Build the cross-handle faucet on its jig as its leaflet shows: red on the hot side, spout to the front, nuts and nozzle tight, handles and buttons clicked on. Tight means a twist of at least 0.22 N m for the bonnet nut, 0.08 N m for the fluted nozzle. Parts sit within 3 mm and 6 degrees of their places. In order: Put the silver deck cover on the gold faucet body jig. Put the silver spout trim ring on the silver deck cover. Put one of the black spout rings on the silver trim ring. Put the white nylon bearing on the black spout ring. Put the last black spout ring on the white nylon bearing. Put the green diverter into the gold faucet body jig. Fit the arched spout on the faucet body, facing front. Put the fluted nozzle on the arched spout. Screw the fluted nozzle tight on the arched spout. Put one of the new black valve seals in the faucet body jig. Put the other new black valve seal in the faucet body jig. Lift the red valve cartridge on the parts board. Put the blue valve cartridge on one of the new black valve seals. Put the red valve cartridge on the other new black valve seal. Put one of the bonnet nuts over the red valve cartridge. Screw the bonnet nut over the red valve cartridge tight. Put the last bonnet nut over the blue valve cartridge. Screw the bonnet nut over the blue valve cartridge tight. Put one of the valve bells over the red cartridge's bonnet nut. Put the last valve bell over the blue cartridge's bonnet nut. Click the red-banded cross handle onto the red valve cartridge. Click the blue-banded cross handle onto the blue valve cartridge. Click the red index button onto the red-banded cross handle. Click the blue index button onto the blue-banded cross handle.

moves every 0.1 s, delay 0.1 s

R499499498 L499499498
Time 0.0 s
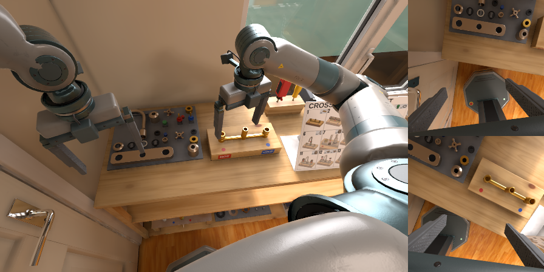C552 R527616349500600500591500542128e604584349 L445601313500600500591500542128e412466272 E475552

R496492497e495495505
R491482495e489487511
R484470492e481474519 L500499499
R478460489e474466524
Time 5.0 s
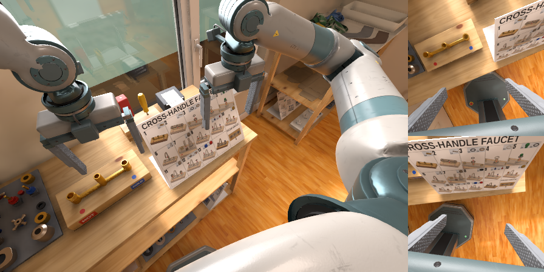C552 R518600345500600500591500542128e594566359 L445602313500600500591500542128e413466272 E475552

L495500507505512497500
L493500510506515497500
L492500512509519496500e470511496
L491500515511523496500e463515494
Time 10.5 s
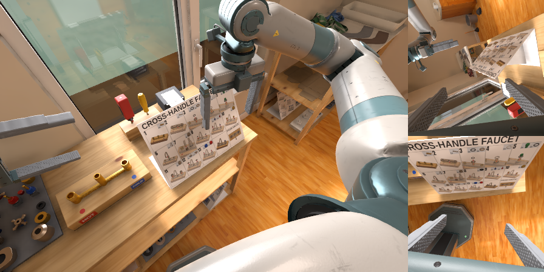C552 R518599345500600500591500542128e594566360 L426587319571533563464593492128e338533209 E475552

L491486495525527522500e499506505
L484494493524529526500e499506506
L475502491523530529500e499506507
L464510490520529533500e499507506
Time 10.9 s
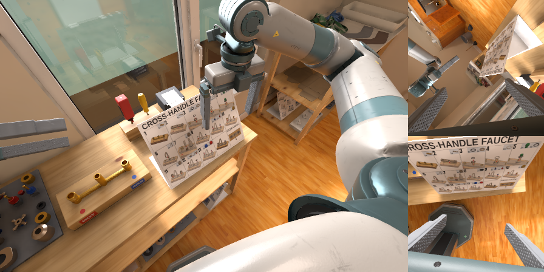C552 R518600345500600500591500542128e594566359 L423582318580536548446577533128e338535210 E475552

L451517490517528536500e499507506
L437522490514526538500e499507505
L424524490510524540500e499507505
L412524490506521540500e499506506
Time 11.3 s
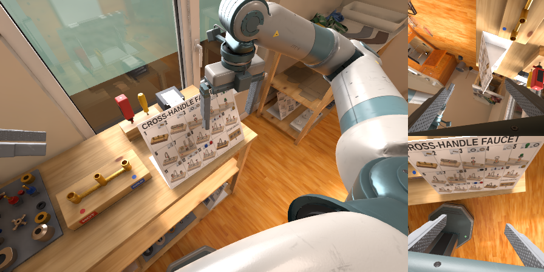C552 R518600345500600500591500542128e594566359 L408587316575558533437545564128e338537211 E475552

L403521488501517540500e500504508
L397516486498513539500e500503508
L395510482494510537500e500503506
L396503478492506535500e500503506
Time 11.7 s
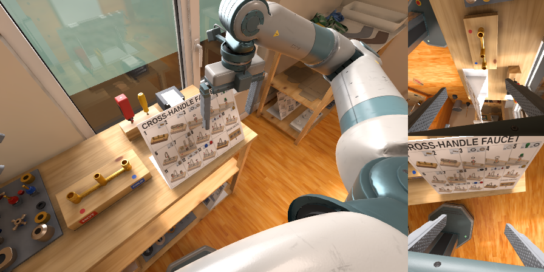C552 R518599345500600500591500542128e594566359 L378594312550583523438516577128e338538211 E475552

L401499474490503531500e499506507
L409494472489500528500e499506506
L419491470488499524500e500504504
L431490470489497520500e500501504
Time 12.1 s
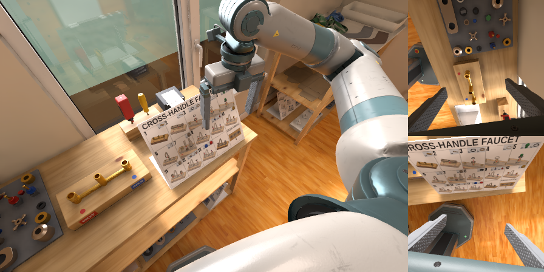C552 R518600345500600500591500542128e595567359 L347595305521597513438503579128e337541212 E475552

L444489472490497516500e500502504
L457488476491497513500e500501504
L470491481493497509500e500501504
L482494487495498506500e500501504
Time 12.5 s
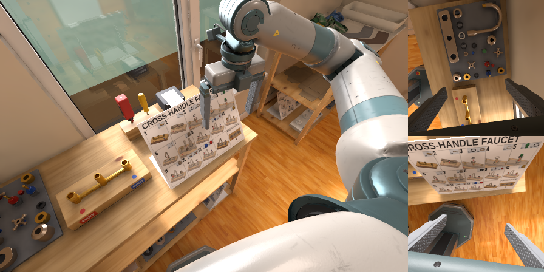C552 R518599345500600500591500542128e594566359 L330591298506600504436500577128e337541212 E475552

hold
hold
hold
L501499499
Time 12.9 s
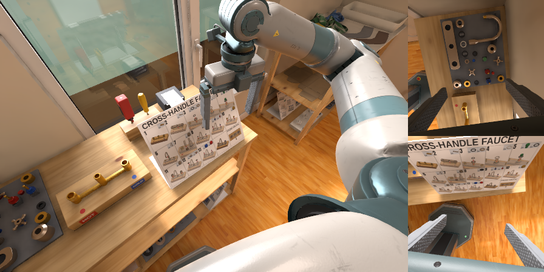C552 R518599345500600500591500542128e595566360 L325590295501600500434500576128e337541212 E475552

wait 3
R501504499e500505500 L502503499e500505503
R501511499e500512500 L502510500e500513503
R501521499e500521500 L502520499e500520503
R501529500e500529499 L501529499e500527503
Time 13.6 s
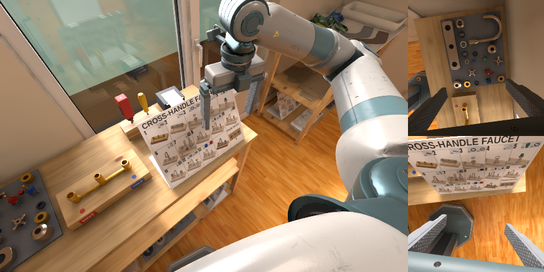C552 R518600345500600500591500542128e595567359 L325590295500600500435500576128e337542212 E475552

R501530500e500530499 L501530500e500528502
R501527500e500528499 L501527499e500527503
R502524499e500524500 L501523499e500523503
R502525499e500526500 L501524499e500525502
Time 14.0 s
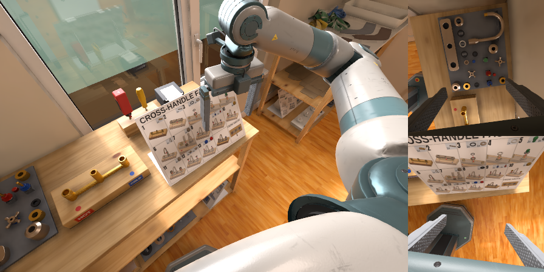C552 R518601345500600500591500542128e595568359 L325592295500600500435500576128e337542212 E475552

R502526499e500527500 L501525499e500526503
R501526499e499528500 L501525500e500527503
R501523500e499525501 L501522500e500525503
R501525499e499527501 L501524500e500526503
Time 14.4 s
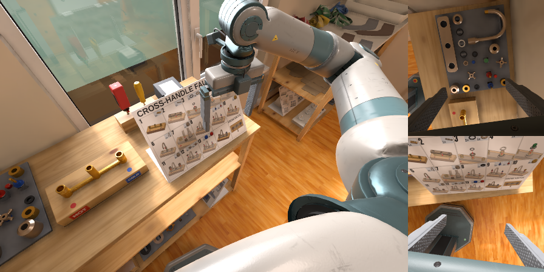C552 R518602345500600500591500542128e595569359 L325592295500600500435500576128e337543212 E475552

R501524499e498527501 L502524499e500528503
R501521499e498525502 L502521499e500526504
Re498517501 Le501518504
hold
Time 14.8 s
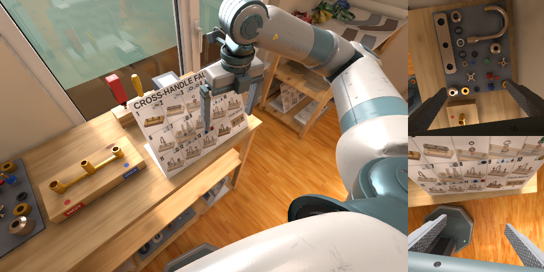C552 R518601345500600500591500542128e595568359 L325592295500600500435500576128e337543212 E475552

hold
R501501499 L501500499
hold
hold
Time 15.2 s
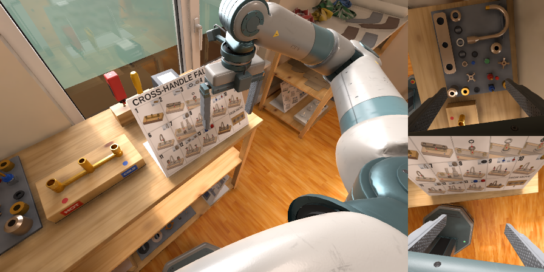C552 R518600345500600500591500542128e594567360 L325590295500600500435500576128e337542212 E475552

hold
E501500
E513499
E538498
E570496
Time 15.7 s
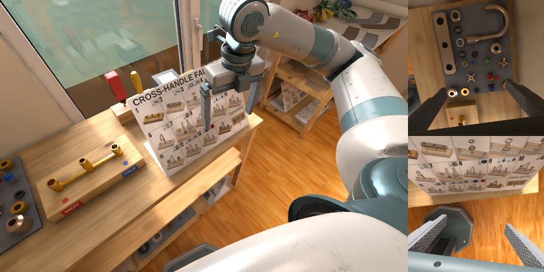C552 R519600345500600500591500541128e596567359 L325591296500600500435500576128e337542214 E475552

E603494
E631492
E649491
E657491
